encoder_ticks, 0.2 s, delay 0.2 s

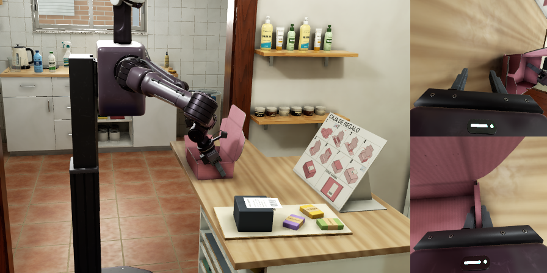R joints 71 49 -105 119 -49 -53 -36, 441 -148 901, 52 0 -86, 1 -100 1, 12. L joints 84 78 -116 110 -30 12 -60, 441 241 931, 25 -56 -79, -6 -82 57, 49. Torso joints 820. Base. Camera -73 -1846 1583, 24 93 -29, 97 -24 4
2854,2604,848,3400,1485,1449,1636,12,3003,2935,730,3299,1707,2180,1371,49,820,0,0,2048

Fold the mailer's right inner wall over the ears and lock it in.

2851,2607,827,3404,1543,1423,1598,11,3042,2899,673,3317,1742,2148,1405,49,816,0,0,2048
